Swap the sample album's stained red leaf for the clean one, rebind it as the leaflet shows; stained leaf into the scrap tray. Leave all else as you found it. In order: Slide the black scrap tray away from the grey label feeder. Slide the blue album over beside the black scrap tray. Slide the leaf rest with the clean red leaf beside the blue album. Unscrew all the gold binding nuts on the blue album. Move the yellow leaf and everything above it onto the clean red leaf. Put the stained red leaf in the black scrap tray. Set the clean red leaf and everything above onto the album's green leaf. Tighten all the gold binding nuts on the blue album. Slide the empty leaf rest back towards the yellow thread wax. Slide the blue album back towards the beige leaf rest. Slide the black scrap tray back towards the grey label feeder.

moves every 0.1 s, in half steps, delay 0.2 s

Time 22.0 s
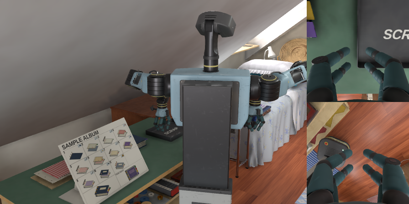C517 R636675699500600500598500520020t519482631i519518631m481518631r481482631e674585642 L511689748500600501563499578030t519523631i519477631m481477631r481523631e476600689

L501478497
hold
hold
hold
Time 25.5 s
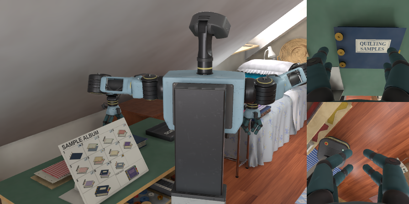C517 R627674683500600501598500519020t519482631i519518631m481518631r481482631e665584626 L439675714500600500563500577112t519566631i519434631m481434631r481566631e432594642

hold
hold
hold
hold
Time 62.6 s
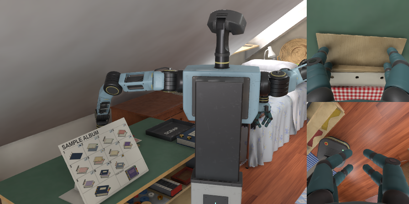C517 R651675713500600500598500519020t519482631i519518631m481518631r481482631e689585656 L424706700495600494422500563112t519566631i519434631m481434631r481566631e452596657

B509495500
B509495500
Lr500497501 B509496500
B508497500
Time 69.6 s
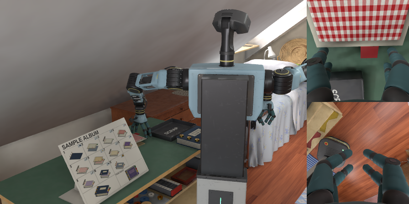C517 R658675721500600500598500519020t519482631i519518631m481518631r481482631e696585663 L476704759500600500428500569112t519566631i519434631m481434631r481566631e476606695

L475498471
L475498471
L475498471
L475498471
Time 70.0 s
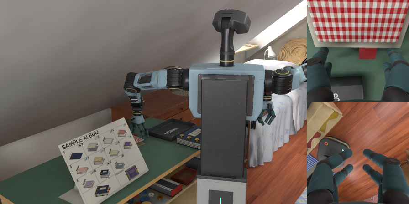C517 R658675721500600500598500519020t519482631i519518631m481518631r481482631e695585663 L472704755500600500428500569112t519566631i519434631m481434631r481566631e473604691

L476498473
L481498476
L489496483
L496494491
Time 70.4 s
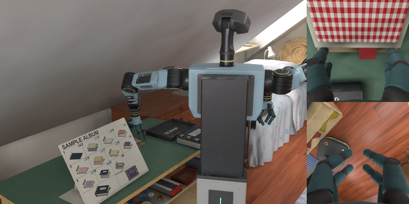C517 R658675721500600500598500519020t519482631i519518631m481518631r481482631e695585663 L468704750500600500428500569112t519566631i519434631m481434631r481566631e470603688

L502486499
L505476504
L508462504
L506450501
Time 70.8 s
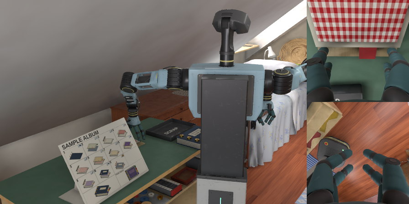C517 R658675721500600500598500519020t519482631i519518631m481518631r481482631e695585663 L466703748500600500428500569112t519566631i519434631m481434631r481566631e469602686

L496448491
L483452478
L463466457498500501500
L444480439
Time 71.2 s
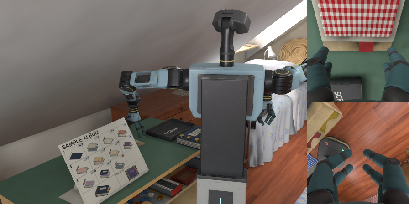C517 R658675721500600500598500519020t519482631i519518631m481518631r481482631e695585663 L467697749500600500428500569112t519566631i519434631m481434631r481566631e467600684

L429490425497500502500
L421494416
L420496412497500502500
L419498410497500502500
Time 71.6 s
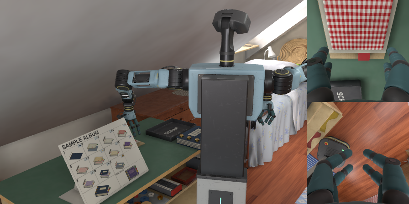C517 R658675721500600500598500519020t519482631i519518631m481518631r481482631e695585663 L458692741499600500428499569112t519566631i519434631m481434631r481566631e462596675

L419498410
L418498411497500502500
Re499500503 L417498411e491490451
L418498411497500502500
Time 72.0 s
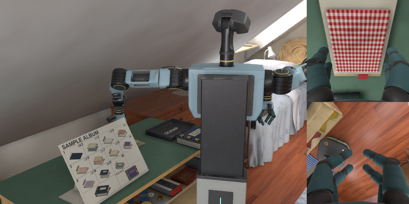C517 R658675721500600500598500519020t519482631i519518631m481518631r481482631e695585663 L445692726498600498428500569112t519566631i519434631m481434631r481566631e459593665

L420500412498500504500
L420500412
L421498413498500504500
L424496416
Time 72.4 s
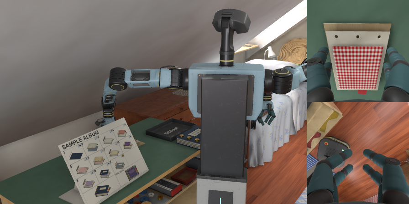C517 R658675721500600500598500519020t519482631i519518631m481518631r481482631e695585664 L432692713497600497428500569112t519566631i519434631m481434631r481566631e458591657

L437498432497500502500
L453498449
L474498469
hold
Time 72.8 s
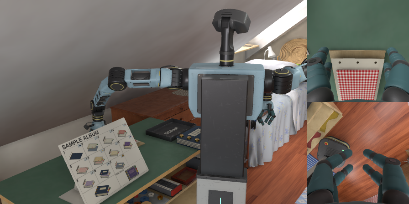C517 R658675721500600500598500519020t519482631i519518631m481518631r481482631e695585664 L419692699496600496428500569112t519566631i519434631m481434631r481566631e457590653

hold
hold
hold
L501508497
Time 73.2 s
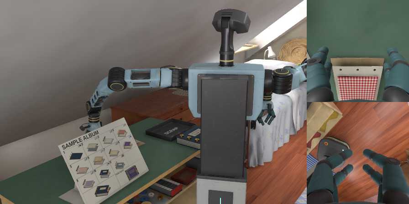C517 R658675721500600500598500519020t519482631i519518631m481518631r481482631e695585664 L414692695495600495428500569112t519566631i519434631m481434631r481566631e457590652

L501520497
L501534497
L501546497
L501552497
L499550498
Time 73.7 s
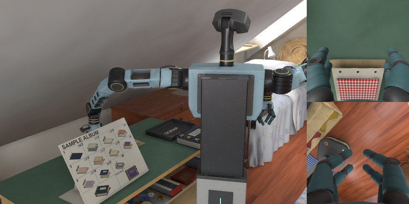C517 R658675721500600500598500519020t519482631i519518631m481518631r481482631e695585664 L414694694495600495428500569112t519566631i519434631m481434631r481566631e457591654

L499540498
L499530498
L501522497
L501516497
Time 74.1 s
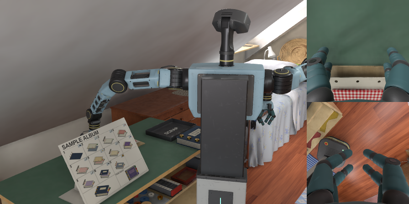C517 R658675721500600500598500519020t519482631i519518631m481518631r481482631e695585664 L414703694496600495428501569112t519566631i519434631m481434631r481566631e458595662

hold
L501504497
hold
hold
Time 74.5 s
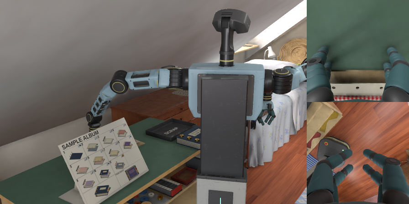C517 R658675721500600500598500519020t519482631i519518631m481518631r481482631e695585663 L414707694495600495428500569112t519566631i519434631m481434631r481566631e459596666

hold
Lr500499500
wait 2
L506498501
L508498504m500500501
L515498511
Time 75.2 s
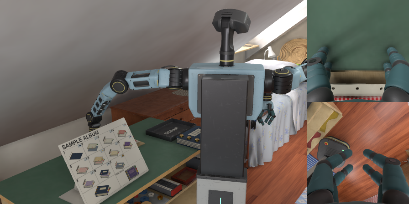C517 R658675721500600500598500519020t519482631i519518631m481518631r481482631e695585664 L414707694495600495428500569112t519566631i519434631m481434631r481566631e459597666

L524500520500498500500
L534500528500496500500
L541498535501494502500r500500501
L547498541501492502500
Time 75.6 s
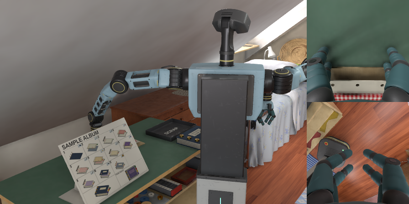C517 R658675721500600500598500519020t519482631i519518631m481518631r481482631e695585664 L416707696495600495428500569112t519566631i519434631m481433631r481566631e459596666

L550498541500492500500m500502500r500499501
L550500541500492500500
L546500539500492500500m500502500
L537498530
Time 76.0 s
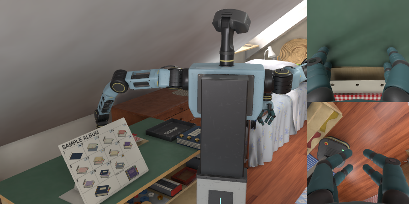C517 R658675721500600500598500519020t519482631i519518631m481518631r481482631e695585664 L424707703495600495425500566112t519566631i519434631m481433631r481567631e459596665

L525496519502496499500
L511490505
L500482493r500499500
Re497500499 L494468487e494482480
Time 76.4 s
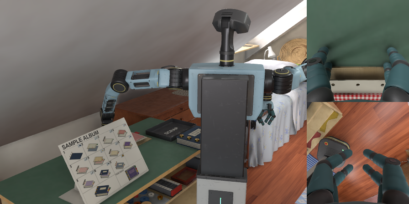C517 R658675721500600500598500519020t519482631i519518631m481518631r481482631e695585664 L429707708495600495423500563112t519566631i519434631m481434631r481566631e459596667

L494454487
L497442492m500499500r500501500
L498438501498504501500
L502444518499516503500
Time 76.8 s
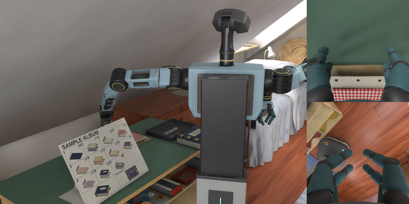C517 R658675721500600500598500519020t519482631i519518631m481518631r481482631e695585664 L428701707495600495422500563112t519566631i519434631m481435631r481565632e458593663

L503456537499534506500
L507474563500556510500
L508488582499574513500
L509496595499584516500
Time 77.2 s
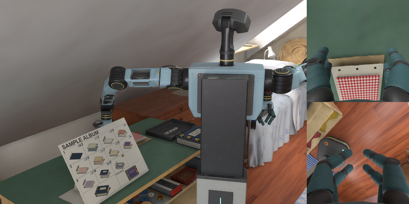C517 R658675721500600500598500519020t519482631i519518631m481518631r481482631e695585664 L428693711493600495430498572112t519566631i519434631m481434631r481566631e458590659

L510498600499590516500
L511500601500590517500
L509500603500592517500
L509500603500592517500
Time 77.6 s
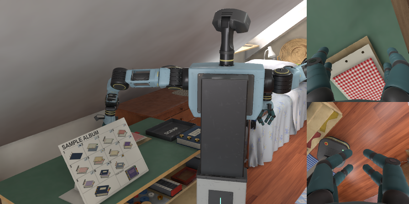C517 R658675721500600500598500519020t519482631i519518631m481518631r481482631e695585664 L429692727484599500472496596112t519566631i519434631m481434631r481566632e459593666

L508500601500592517500
L507500599500590517500
L507500595501586516500
L507500578500570514500
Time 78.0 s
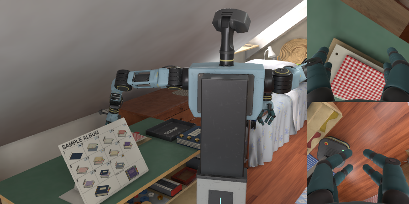C517 R658675721500600500598500519020t519482631i519518631m481518631r481482631e695585664 L430692742478597508518496598112t519566631i519434631m481434631r481566632e463597676

L505500557502552511500
L504498534502530506500
hold
hold
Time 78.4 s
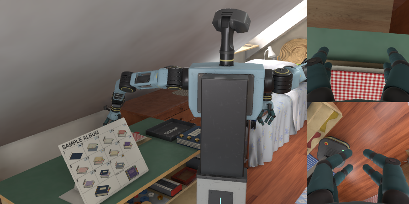C517 R658675721500600500598500519020t519482631i519518631m481518631r481482631e695585663 L431693757476595518560500580112t519566631i519434631m481434631r481566632e467601684

L502498499501502502500
hold
hold
hold
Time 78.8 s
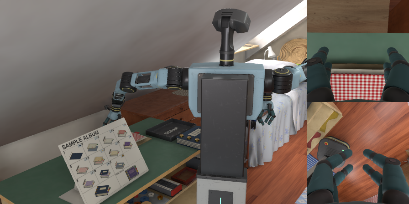C517 R658675721500600500598500519020t519482631i519518631m481518631r481482631e696585663 L431693759476595519563500578112t519566631i519434631m481434631r481566632e468602685

L501506497
L501518497
L501534497
L501546497
L502548499
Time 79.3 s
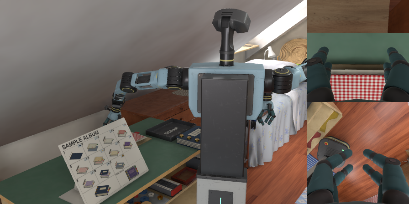C517 R658675721500600500598500519020t519482631i519518631m481518631r481482631e695585663 L431694759476595520563500577112t519566631i519434631m481434631r481566632e469603686

L502544499
L501534497
L501524497
L501514497
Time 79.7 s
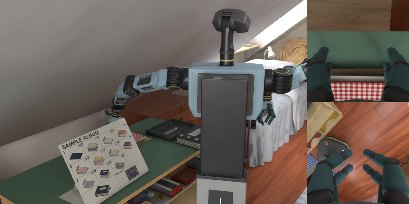C517 R658675721500600500598500519020t519482631i519518631m481518631r481482631e695585663 L431702759476595519563500578112t519566631i519434631m481434631r481566632e472608689

L503508498
hold
hold
Lr500500499
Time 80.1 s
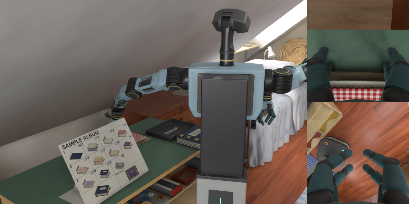C517 R658675721500600500598500519020t519482631i519518631m481518631r481482631e696585663 L431706759476595520563500578112t519566631i519434631m481434631r481566632e475612691

hold
Lm500501500r500499499
Lr500499500
hold
hold
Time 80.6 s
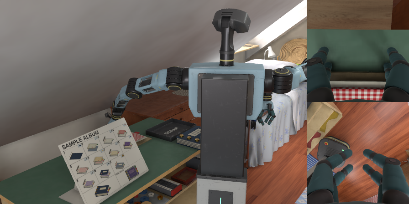C517 R658675721500600500598500519020t519482631i519518631m481518631r481482631e695585664 L431706759476595519563500578112t519566631i519434631m481434631r481566630e475612691

L504500495
L509500492
L518498483r500499501
L528498474
L545498462m500501501
L558500451
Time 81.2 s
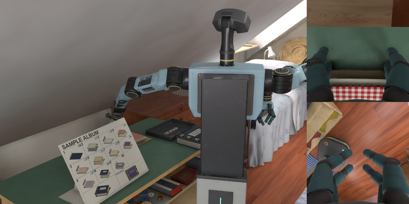C517 R658675721500600500598500519020t519482631i519518631m481518631r481482631e695585663 L433706757476595520563500578112t519566631i519434631m481434631r481567631e474610690

L570500443
L574500438
L576500438
L576500438
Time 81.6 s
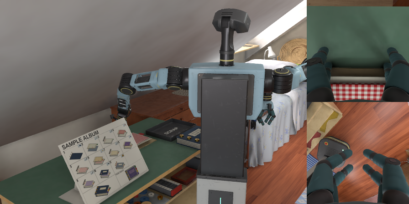C517 R658675721500600500598500519020t519482631i519518631m481518631r481482631e695585664 L442706750475595520563500578112t519566631i519434631m481434631r481567631e467604683

L576500438r500498501
L575500437
L575500437
L575500437
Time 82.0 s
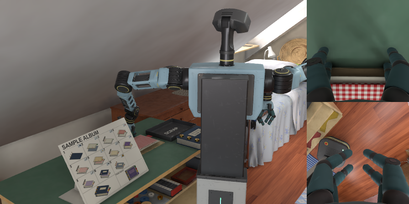C517 R658675721500600500598500519020t519482631i519518631m481518631r481482631e695585664 L454706740475595520563500578112t519566631i519434631m481434631r481566631e463599676

L575500437
L574502438
L575502439r500499500
L574502438
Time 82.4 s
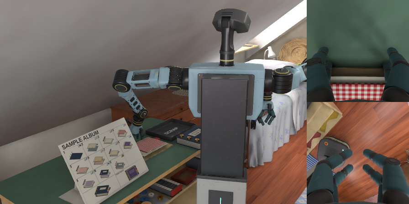C517 R658675721500600500598500519020t519482631i519518631m481518631r481482631e695585664 L466706730475595520563500577112t519566631i519434631m481434631r481566631e461597672

L575502437
L575502437m500502500
L575500437
L574502438
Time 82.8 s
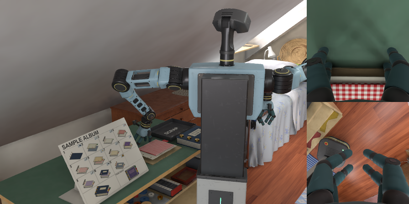C517 R658675721500600500598500519020t519482631i519518631m481518631r481482631e695585664 L478706720475595520563500577112t519566631i519434631m481434631r481566631e460596670

L571502442m500501500
L567500445
L551500458
L531496471
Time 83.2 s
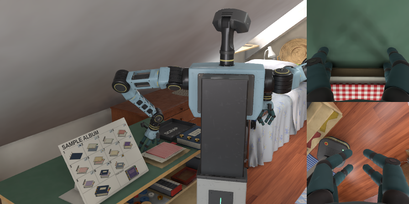C517 R658675721500600500598500519020t519482631i519518631m481518631r481482631e695585664 L490706710475595520563500578112t519566631i519434631m481435631r481566631e461597671

L511490488
L497480499m500499500
L492466506r500501500
L493452505r500501500
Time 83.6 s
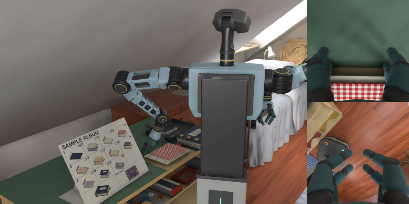C517 R658675721500600500598500519020t519482631i519518631m481518631r481482631e695585664 L495705706476595520563500578112t519566631i519434631m481435631r481565631e461598672

L497442502e488474462
Re501506502 L499438498e488478457
L499448498
L501460497
